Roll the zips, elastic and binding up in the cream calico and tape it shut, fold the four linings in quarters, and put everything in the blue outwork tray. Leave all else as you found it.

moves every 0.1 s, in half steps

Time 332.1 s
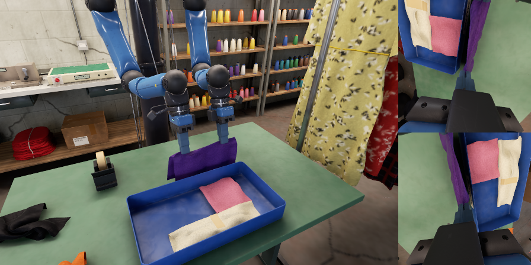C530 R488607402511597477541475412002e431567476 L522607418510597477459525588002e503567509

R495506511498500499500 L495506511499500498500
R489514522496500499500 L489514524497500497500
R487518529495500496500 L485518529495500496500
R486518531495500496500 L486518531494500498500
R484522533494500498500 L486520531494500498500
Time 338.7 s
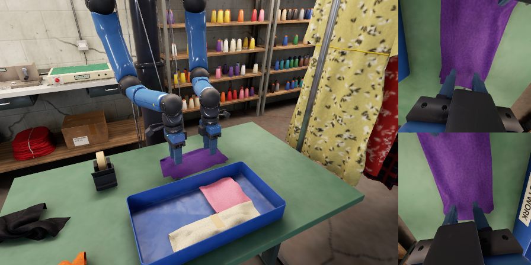C530 R477632425500600498546498411038e423575486 L511632440501600498454502589040e499575522

R506518487504500501500 L507518485504498501500
R505516491504498501500 L505516491504498501500
R502514494 L502514494
R501512498500500500500 L501514498
R500512500 L500512500
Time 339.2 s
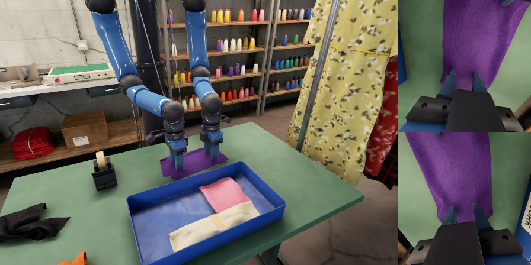C530 R477637423500600500547501412041e425573483 L512637438500600501453499588040e500573517

R500510500 L500510500
R499508502 L500508500
R499508502 L500508500
R496504505500502500500 L498504501500504500500
R493502508500506500500 L497504503500506500500
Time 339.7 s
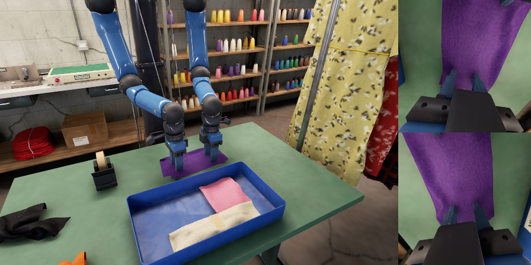C530 R477638423500600500546500411041e425573483 L511638438500600500455500589040e500573517

R493502510500508500500 L495504503500508500500
R492502512500508500500 L495504503500508500500
R492502512502508501500 L494504505502508501500
R490502512502508501500 L494504505502508501500
R490502512500506500500 L493504504500508500500
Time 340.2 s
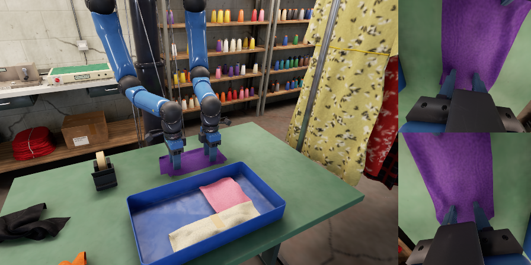C530 R475638426500600500539500408041e423575486 L510638439500600500461500592040e500573518

R490502512500506500500 L493504504500506500500
R492502512500508500500 L494504505500506500500
R492502512500508500500 L494504505502508501500
hold
hold
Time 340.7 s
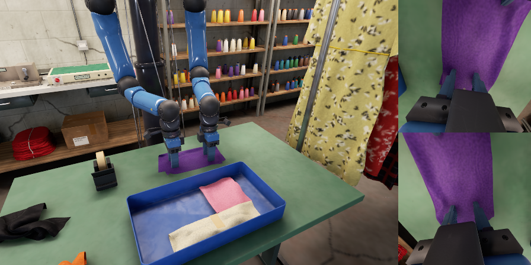C530 R473638429500600500534500406040e421577489 L509638439500600500466500594040e500573518

hold
R498490499502500501497 L499490502
R498478499 L499478504499500502503
R501476498 L499474502
R501482498 L499476504500498500505
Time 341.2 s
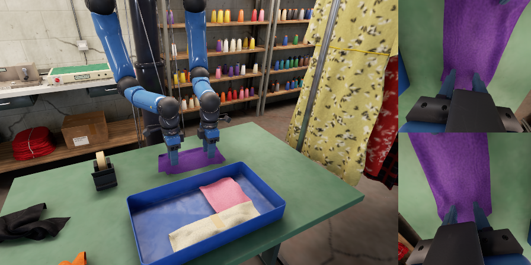C530 R473634428500600501534501406037e421577489 L509634440500600500466500594045e500574519

R500488492500500500496 L501478504500488500500
R500492485500498500497 L500484506500476500503
R499496477 L502486507498470499500
R497496470500498500500 L502486507498470499503
R495498467 L503488509500470500500
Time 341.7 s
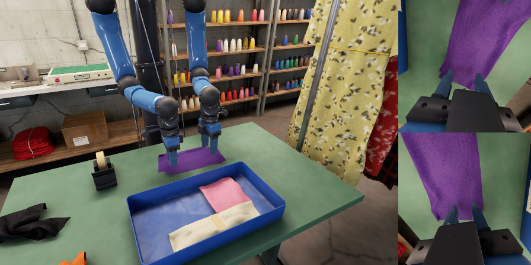C530 R473633422500600501536501407035e422575485 L510630442500600499444501583051e499575521

R495498469500498500496 L503488511500470500503
R495498475 L502490513498470499500
R498498480498498499500 L504490516498470499503
R499500489 L506492516498470499500
R499502496 L506492516498470499503
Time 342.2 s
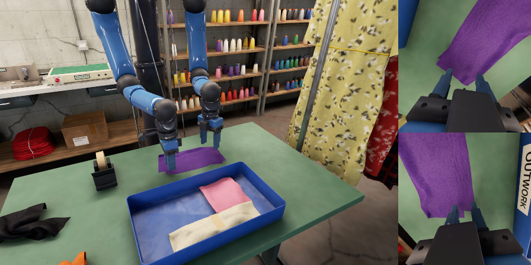C530 R472633417500600500537500407031e423573481 L511627445501600497423502564060e499577525

R501506498 L504496520500470500500
R501508498 L505498518500472500500
L503498511500482500500
L501500504
hold
hold
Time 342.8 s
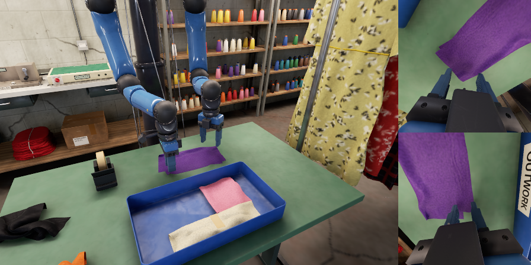C530 R472634417500600500537500407031e424573480 L512627449501600498413502550060e499578529

R502504499
R505508497500500500497
R506508495
R504508495500502500500
R503508497
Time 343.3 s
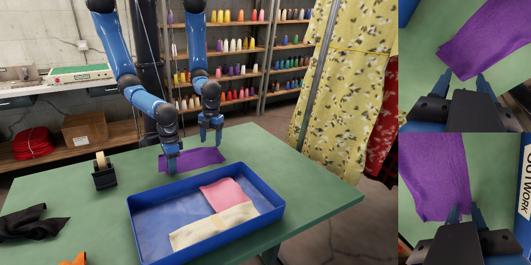C530 R473636416500600500537500407030e425572479 L512627449501600498413502550060e499578528

R501508498500502500496
R501508498
R500508500
R500506500
R500506500
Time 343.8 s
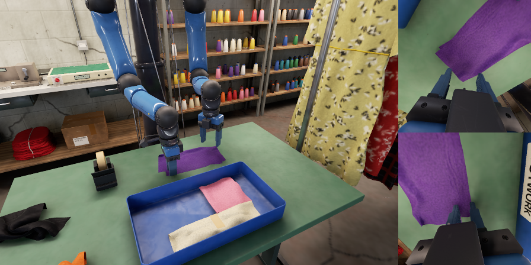C530 R473638415500600500536500407026e425571479 L512627449501600498413502550060e499578528

R500504500
hold
R500504500500500500495
hold
hold
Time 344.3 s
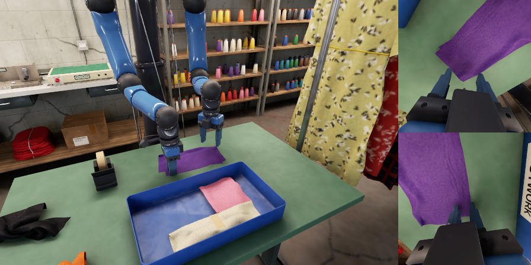C530 R473638415500600501536501407021e425571478 L511627449501600497413502550060e499578528

R500504500500500500495
R500504500500500500495
R500504500500500500495
R500504500500500500495
R500504500500500500496
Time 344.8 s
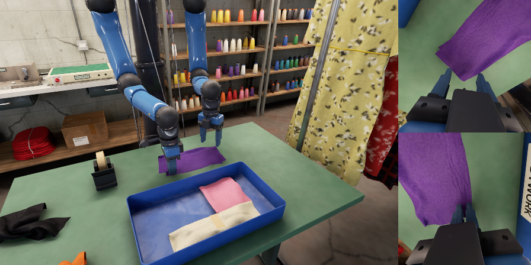C530 R473638415500600501536501407010e425571478 L511627449501600497413502550060e499578528

R500504500498500499497
hold
R500504500500500500497
hold
hold
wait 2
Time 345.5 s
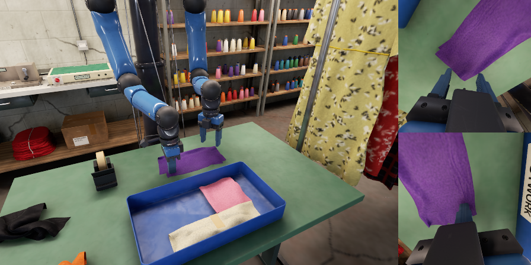C530 R473638415500600500536500407000e425571478 L511627449501600497413502550060e499578528

hold
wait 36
R501496498500510500507
R501486498500518500508
R501482496500522500500
R501486498500524500509
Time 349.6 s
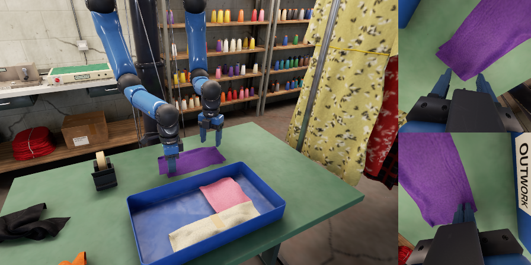C530 R474636415500600501523501403009e425571478 L512627448501600498413502550060e499578528

R501490498500528500500
R501494498500532500503
R501496496500536500500
R501498496500536500503
R502498499500534500500
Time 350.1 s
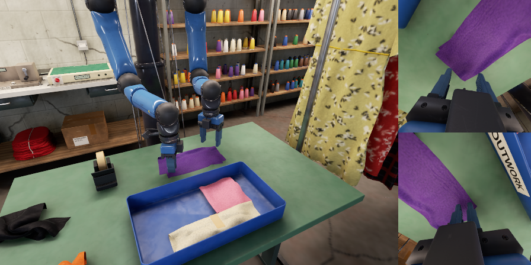C530 R474634414500600501491501400015e426571478 L512627448501600498413502550060e499578528

R502498499500534500503
R501496498500536500500
R501496498500536500503
R501498498499534502500
R502500499499534502503
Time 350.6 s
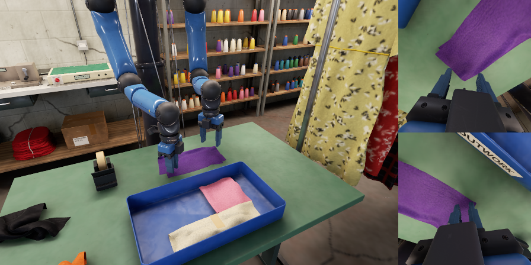C530 R474634413500600500458500409024e426570477 L512627449501600498413502550060e499578528

R502500501500536500500
R502498499500536500500
R501498498500534500500
R501498498500534500505
R501498498500536500500
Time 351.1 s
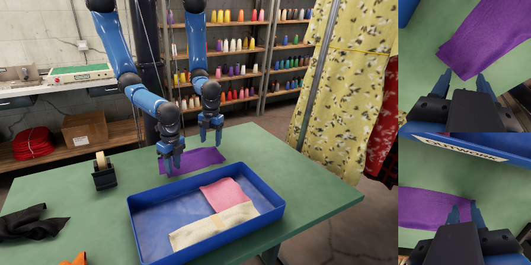C530 R475634413500600501430500428029e427570477 L512627449501600498413502550060e499578528

R502498499500536500503
R502500499500534500500
R502500499500532500500
R501502498500530500500
R500508500500526500500
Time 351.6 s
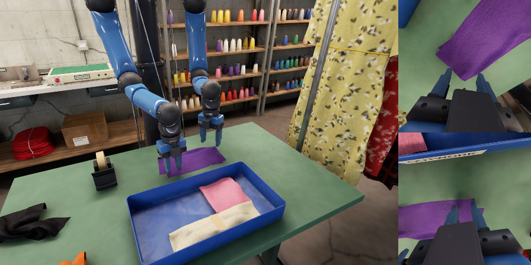C530 R475634412500600501411500453032e427569476 L512627449501600498413502550060e499578528

R500514500500522500500
R502514499500520500500
R502512499500512500500
R500512500
R499510502
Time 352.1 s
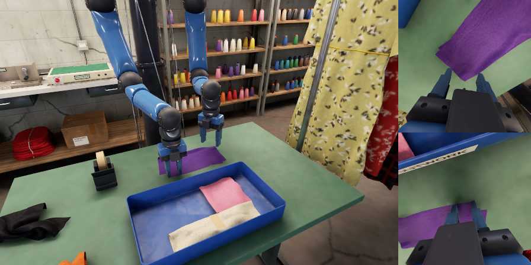C530 R475638412500600501407500464032e428568475 L512627448501600498413502550060e499578528

R499508502
hold
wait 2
R498504499500500500495
hold
hold
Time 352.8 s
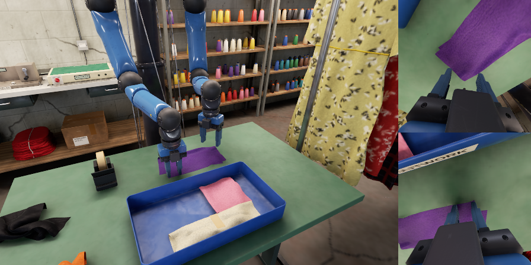C530 R475638412500600501407500464027e428568475 L512627449501600497413502550060e499578528

R499504502500500500495
hold
R499504502500500500495
hold
R498504501500500500495
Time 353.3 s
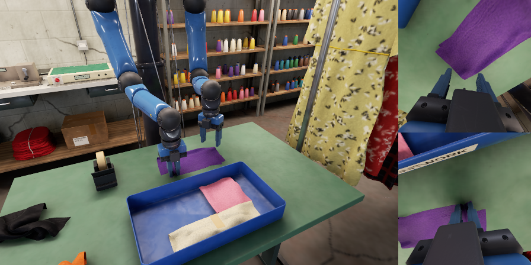C530 R476638412500600501406500465017e428568475 L511627449501600498413502550060e499578528

hold
R498504499500500500496
hold
R499504502499498502497
hold
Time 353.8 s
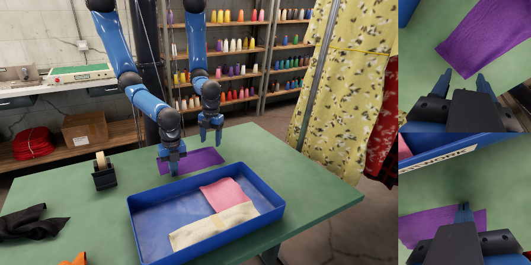C530 R475638412500600500407500464002e428568475 L511627449501600497413502550060e499578528

R499504502500500500500
hold
hold
R499492504504500501500
R498480506506500502500
R498472506505500504500
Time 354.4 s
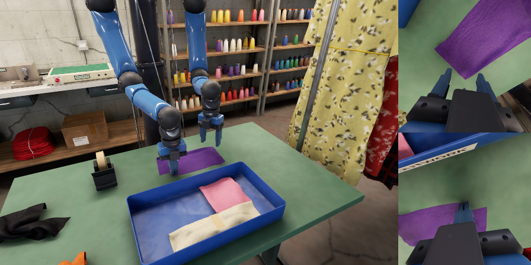C530 R475636413499600502406500465002e428568475 L512627449501600498413502550060e499578528

R495470509505500504500
R492468514506500502500
R487466521507502504500
R484466531507502504500
R483466537507502504500
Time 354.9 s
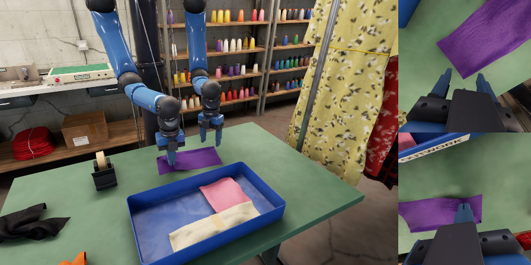C530 R473627418496600508406499465002e427570477 L512627449501600498413502550060e499578528

R480472538507504504500
R480478538507504504500
R480484538506504502500
R480490538502504501500
R482494532499504502500
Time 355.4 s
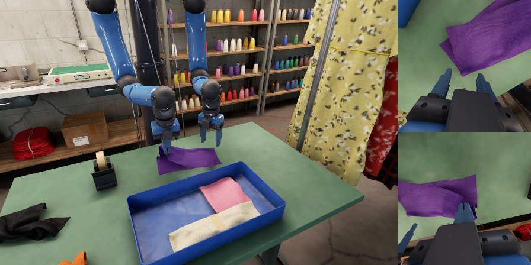C530 R467622428494599513405499469002e422575484 L512627448501600498413502550060e499578528

R487498523499504502500
R494504507498502499500
R501514490497502497500
R507524477497500497500
R511530472494500498500
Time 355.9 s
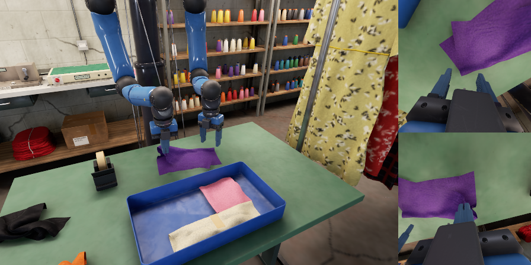C530 R466624429496599511404499471002e420576485 L512627449501600498413502550060e499578528

R511530472494500498500
R509528476495500496500
R509526478493500496500
R508524481492498498500
R507520483494498498500
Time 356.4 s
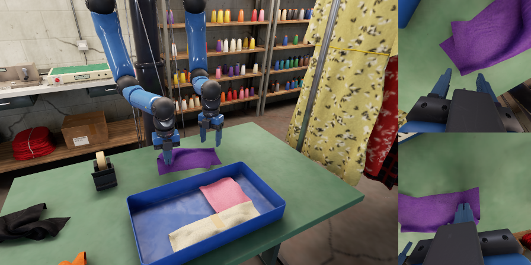C530 R469632422498600505405499470002e422574483 L512627449501600498413502550060e499578528

R507518485495498496500
R507518485495498496500
R506516487494500498500
R503508490
R501502498498500499500
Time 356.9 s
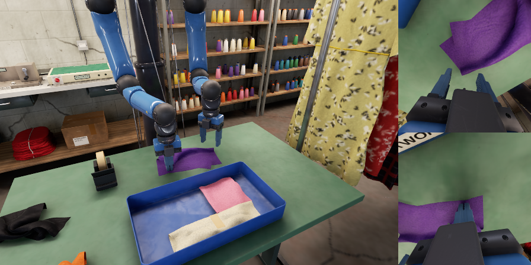C530 R470637418499600501405500469002e423574482 L512627449501600498413502550060e499578528

hold
hold
R500498500502500494500 L499500483500494500495
R500498500505500489500 L496500465500488500500
R500500500506500487500 L495502461502484501500
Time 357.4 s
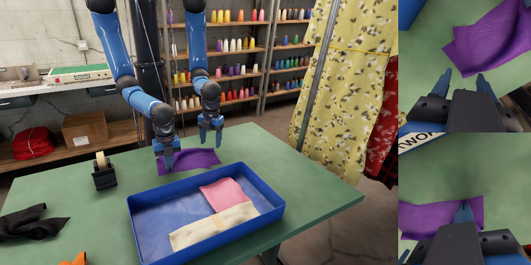C530 R470636418504600502405504469002e421574482 L511627445501600498411502546060e499577525

R500500500506500487500 L494504463502484501500
R500498500506500487500 L494506465499486502495
R500498500506500487500 L495506467499486502500
R499498502506500487500 L494506471502484501495
R499498502505500489500 L493508473502484501500
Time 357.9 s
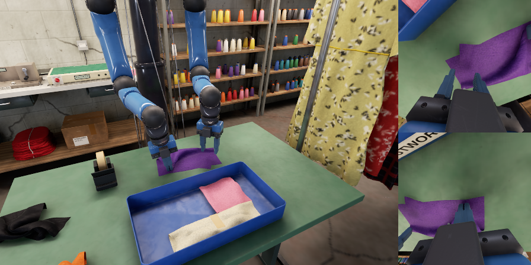C530 R471636418516598508406518470002e419575481 L510629435500600500405501532045e500572515

L495508475502484501495
R500500500501500498500 L494508477500486500500
L493512481500490500495
L493514481499492502500
L493516483499494502500
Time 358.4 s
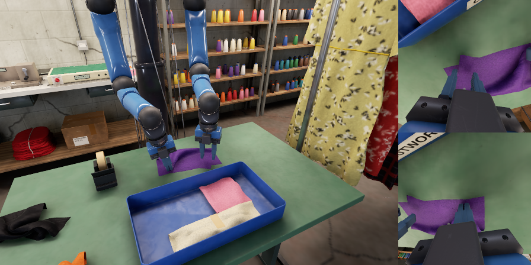C530 R471636418519598509407521470002e418575481 L508632429500600501402500521035e500567508

L494516484500494500497
L495518488500494500500
L496516493498494499500
L497514497
L499512498
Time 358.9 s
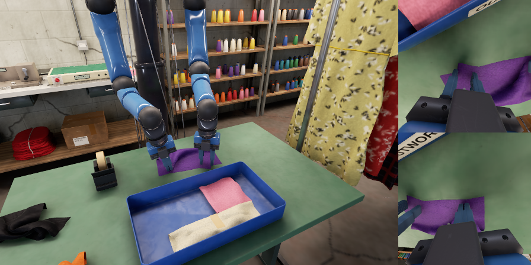C530 R470636418519598509407520470002e418575481 L507637426500600500401500516032e500564505

L500510500
L500510500
hold
hold
hold
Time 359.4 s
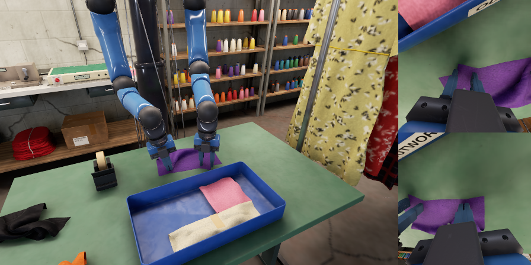C530 R470636418519598509407520470002e418575481 L507638426500600500401500516032e500564504

L500504500502500501495
hold
L499504502500500500500
hold
hold
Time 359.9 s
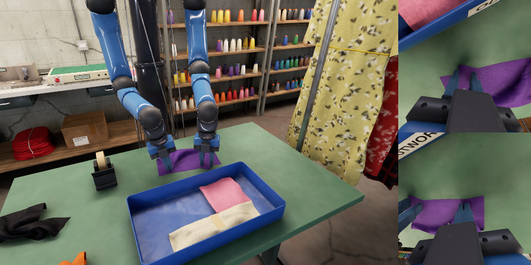C530 R470636418519598509407520470002e418575481 L507638426500600500401500516027e500564504

L501504502500500500495
hold
L499504502500500500495
hold
L499504502500500500495
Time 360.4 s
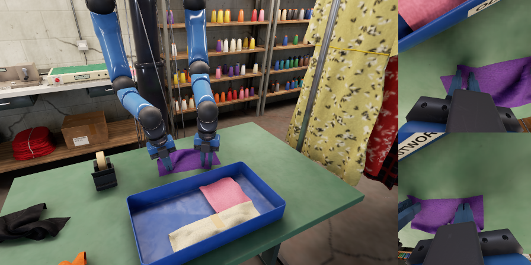C530 R470636418519598509407520470002e418575481 L507638426500600500401500516018e500564504

hold
L502504501502500501496
hold
L499504502501500498497
hold
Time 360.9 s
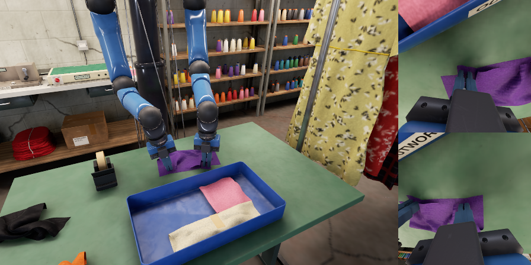C530 R470636418519598509407520470002e418575481 L507638426500600500401500516008e500564504

L499504502500500500500
hold
L501504502500500500497
L501504502500500500504
L499504502500500500497
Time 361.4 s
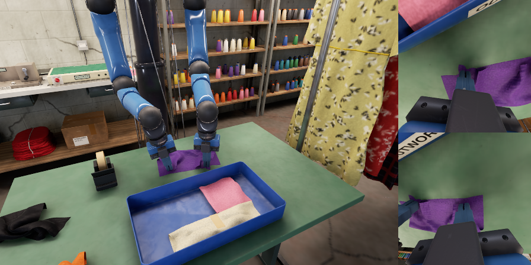C530 R470636418519598509407520470002e418575481 L507638426500600500401500516002e500564504

hold
hold
L499504502502500501504
hold
hold
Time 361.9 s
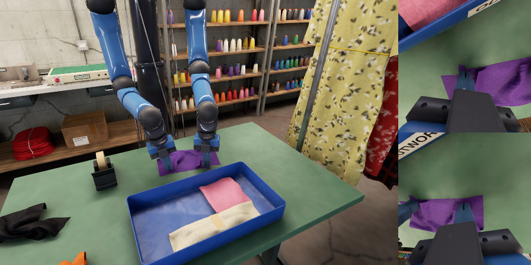C530 R470636418519598509407520470002e418575481 L507638426500600500401500516001e500563504

R500492500496500499500 L501492504497496503500
R499484502492502498500 L502482507494492507500
R498480506490502497500 L502474509493490508500
R497480510491502495500 L500472515493490508500
R494476513489504495500 L500472521491486508500
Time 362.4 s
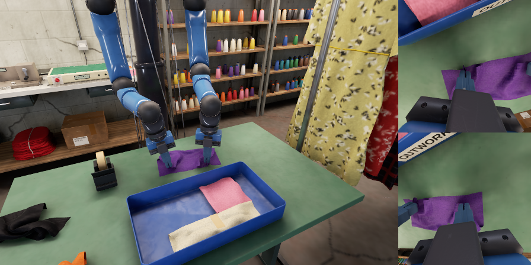C530 R470632419521598502407521470002e415577486 L507633428494600495401495509002e501568510

R492474519487504496500 L500472527487482509500
R493472525485504495500 L499472537484480512500
R489470528485504495500 L499474546482480511500
R489470530485506495500 L496474547483480509500
R490470533485506495500 L494476546484480510500
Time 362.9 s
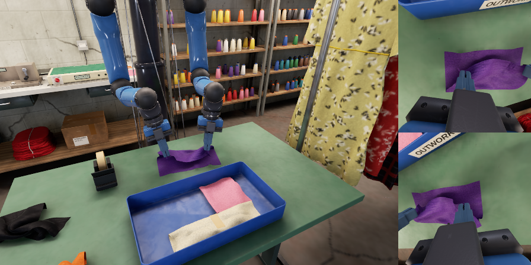C530 R468624426525596487406521471002e409582499 L507626438488597479401486493002e500578529

R488470534483504495500 L496476541484482506500
R488472534483504495500 L495476536483484501500
R487474536485504495500 L496478534481484501500
R487474536483504495500 L496480534481484501500
R489478536483504495500 L494482534484484499500
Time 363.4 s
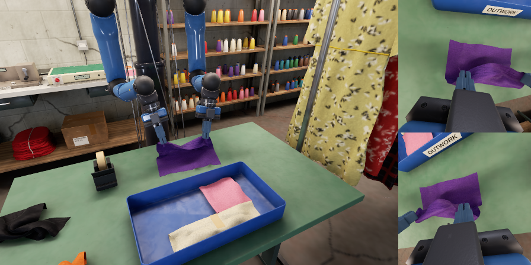C530 R464617436529591471406520472002e399585513 L506619449490591461404481480002e497584548

R490484534485502495500 L493486531484486499500
R488492532487502496500 L493494531486490498500
R488498532491502495500 L493500531490494499500
R491502531493502496500 L493504529490494497500
R491504529492502498500 L493508529490494497500
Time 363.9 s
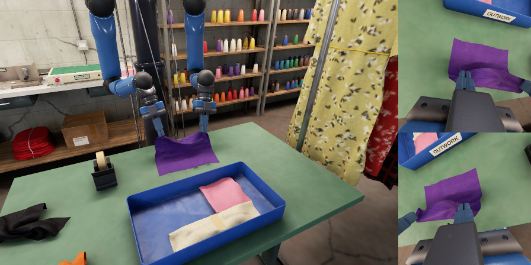C530 R461615445532586460406521472002e389584524 L504618457496586449406479473002e494585564

R492508527490502497500 L491512529492496498500
R494512525490502497500 L493512525492496498500
R495508515 L495508515
hold
hold
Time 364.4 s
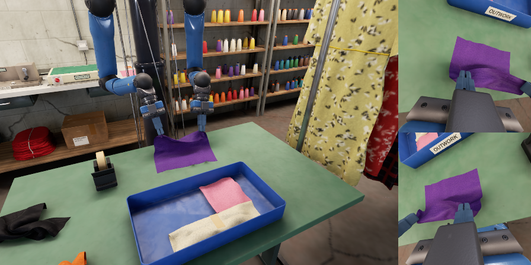C530 R460616450532583454406521472002e383583529 L502620463499583444406479472002e493584573

R501502498
hold
hold
hold
hold
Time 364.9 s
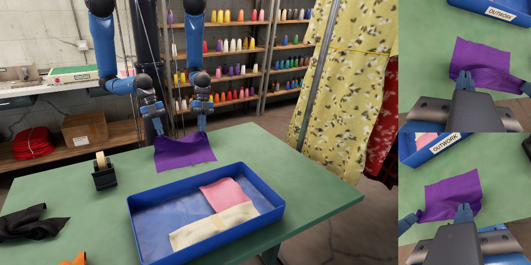C530 R460617450532583455406521472002e383583529 L502620462498583445406479472002e493584573

R502502488505498504500 L499502489506500502500
R502506473511496505500 L501506477512500502500
R503508468515496507500 L504508472516502501500
R503512468514496508500 L504508472516502501500
R506512466512496508500 L506508473516502503500
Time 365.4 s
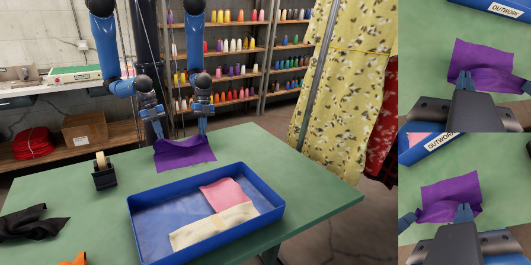C530 R460619443529589464406519471002e391584523 L503622457497589454406482470002e494585562

R507512469512496508500 L506510475516502503500
R508516467514496508500 L508512473516502501500
R508520465516496511500 L509514471517502499500
R511522464516498511500 L511518470519502499500
R511524464516498511500 L512520468519502499500
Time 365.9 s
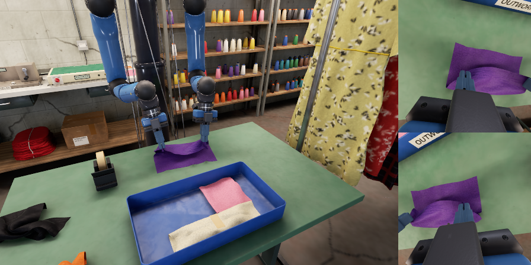C530 R463624434522595477406514470002e402584509 L505626449496595469406486470002e497583545

R510526466516498511500 L511520470519502499500
R510526467516498511500 L510520474519502499500
R509522471512498510500 L509518476515502498500
R507520475508498509500 L507516477513500498500
R507520477507500511500 L506516481511500497500
